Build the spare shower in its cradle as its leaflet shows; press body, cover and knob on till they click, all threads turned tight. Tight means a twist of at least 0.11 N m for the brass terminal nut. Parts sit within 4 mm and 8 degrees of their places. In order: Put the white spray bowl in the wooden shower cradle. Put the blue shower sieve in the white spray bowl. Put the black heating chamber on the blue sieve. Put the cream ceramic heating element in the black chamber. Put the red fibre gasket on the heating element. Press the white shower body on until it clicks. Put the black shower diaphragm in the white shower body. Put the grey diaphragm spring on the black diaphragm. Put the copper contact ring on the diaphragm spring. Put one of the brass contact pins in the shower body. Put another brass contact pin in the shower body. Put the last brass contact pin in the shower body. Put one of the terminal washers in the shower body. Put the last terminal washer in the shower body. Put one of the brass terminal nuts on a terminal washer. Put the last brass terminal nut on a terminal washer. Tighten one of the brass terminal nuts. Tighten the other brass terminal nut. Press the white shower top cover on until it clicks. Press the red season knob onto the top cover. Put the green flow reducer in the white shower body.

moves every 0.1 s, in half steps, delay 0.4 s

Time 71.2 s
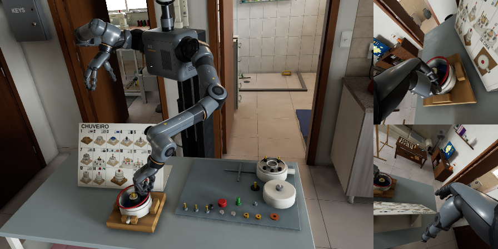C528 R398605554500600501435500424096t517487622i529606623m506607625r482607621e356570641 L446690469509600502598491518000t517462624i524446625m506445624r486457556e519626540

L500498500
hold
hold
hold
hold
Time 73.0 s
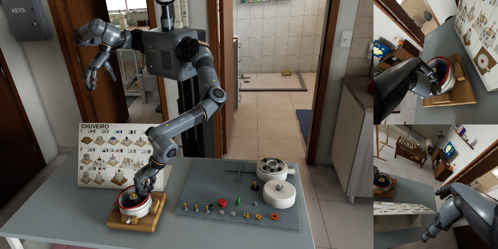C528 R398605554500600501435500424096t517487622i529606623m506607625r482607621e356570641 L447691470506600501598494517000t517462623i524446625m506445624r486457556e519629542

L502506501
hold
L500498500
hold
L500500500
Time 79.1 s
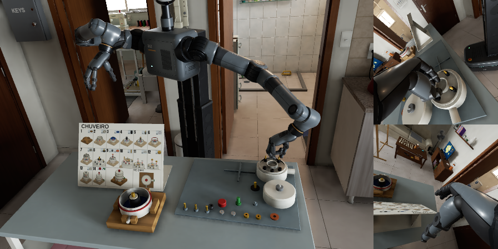C528 R398605554500600501435500424096t517487622i529606623m506607625r482607621e356570641 L585690515501600500600499491015t516469624i525438625m506438625r487460566e572615583

L498528499
L500516500
hold
hold
Lt500497500i500502500m500503500
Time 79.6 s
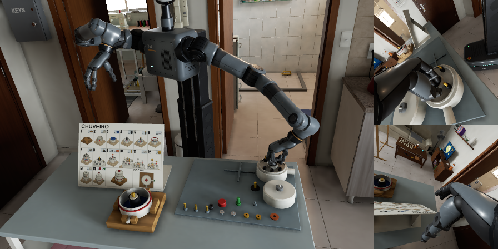C528 R398605554500600501435500424096t517487622i529606623m506607625r482607621e356570641 L585699515501600501600499491015t516469624i525438625m506438625r487460566e569620580

Lt500494500i500505500m500506500
hold
Lt501493500i500505500m500506500
Lt501493499i500500499m500501499
Lt500493499
Lt502481493i499510497m500510495r500500499
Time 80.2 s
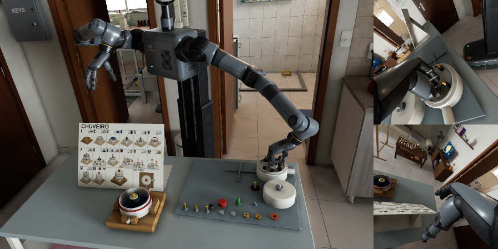C528 R398605554500600501435500424096t517487622i529606623m506607625r482607621e356570641 L585700515501600500600499491011t516468624i525439625m506441625r487460566e568620579

Lt505466482i498519493m500519490r500500497
Lt508456471i498526488m500525485
Lr500500497
Lr500500497
Lr500500497
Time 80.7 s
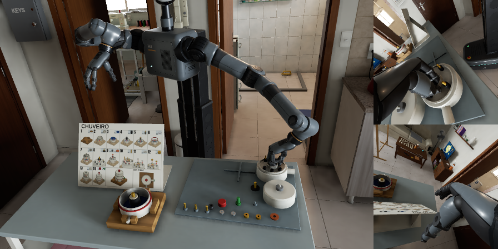C528 R398605554500600501435500424096t517487622i529606623m506607625r482607621e356570641 L585700515501600500600499491003t516461624i525441624m506443625r487460566e568620579

Lr500500497
L500498500
L498480499r500499497
L494458498
L471446492e523474527
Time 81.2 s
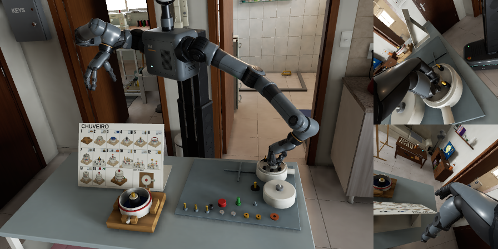C528 R398605554500600501435500424096t517487622i529606623m506607625r482607621e356570641 L585700515501600500600499491000t516460623i524444624m506444624r487460561e568620579

L444444483t509458473r500499499
L417456475
L403470469501500503500
L397480466
L396480464498498504500e498500490
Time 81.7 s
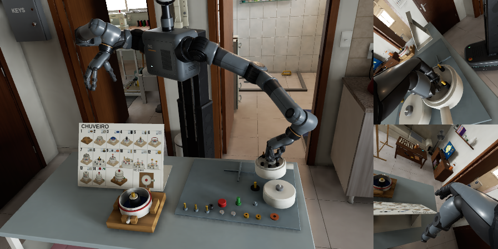C528 R398605554500600501435500424096t517487622i529606623m506607625r482607621e356570640 L581692514501600500600499491000t515459623i524444624m506444625r487459557e571617583

L397480466
L399478467
L399478467
L399478467
L397480466499498502500
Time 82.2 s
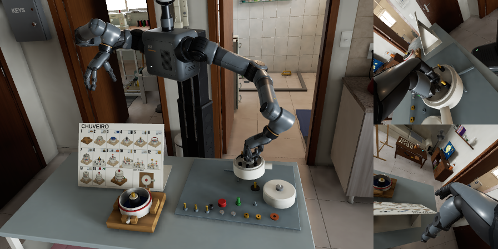C528 R398605554500600501435500424096t517487622i529606623m506607625r482607621e356570641 L554685505500600500600500492000t515459623i524444624m506444625r487458557e572616585

L397480466
L397478466e478500454
L400478465498500504500e475498451
L399480467
L399478467499498502500
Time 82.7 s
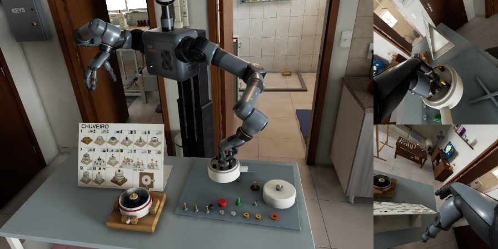C528 R398605554500600501435500424096t517487622i529606623m506607625r482607621e356570641 L526680496499600500600501493000t515459623i524444624m506444625r487458557e569617577

L397478466499498502500t510459473i498524487r500499499
L399478467
L400480465498498504500
L399478467
L399478467
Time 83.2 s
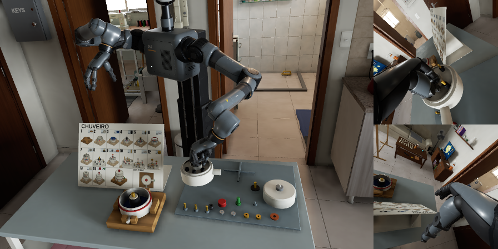C528 R398605554500600501435500424096t517487622i529606623m506607625r482607621e356570641 L498674487498600500600502494000t515459623i524444624m506444625r487458557e560618563

L397478466
L397480466499498502500
L399480467
L399480467
L403484469498498504500
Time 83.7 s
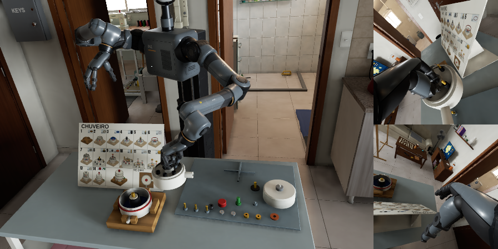C528 R398605554500600501435500424096t517487622i529606623m506607625r482607621e356570640 L470669478497600500600503494000t516459623i524444624m506444624r486457556e545620549

L420506474
L445530482
L470548490
L490558498
L500548500
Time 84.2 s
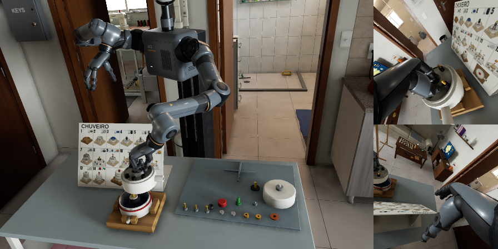C528 R398605554500600501435500424096t517487622i529606623m506607625r482607621e356570641 L443665469496600500600504496000t516459623i524444624m506444624r486457556e522621538

L502532501
L499518502
L501510503
L502504501
hold
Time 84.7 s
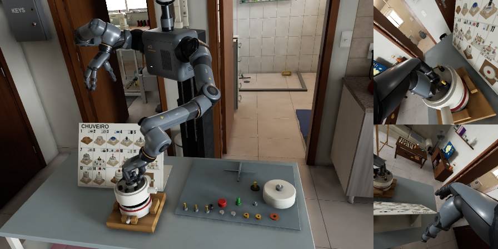C528 R398605554500600501435500424096t517487622i529606623m506607625r482607621e356570641 L437677467495600500600505496000t516459623i524444624m506445624r486457556e511624537

L500498500
hold
hold
hold
L500502500501500503500
L502508501502500505500
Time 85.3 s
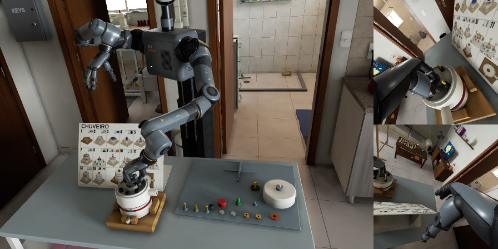C528 R398605554500600501435500424096t517487622i529606623m506607625r482607621e356570641 L437679467495600500600505496000t516459623i524444624m506445624r486457556e511625537

L502510501502500505500
L502510501
L500510500
L500510500
L499506502
L500502500
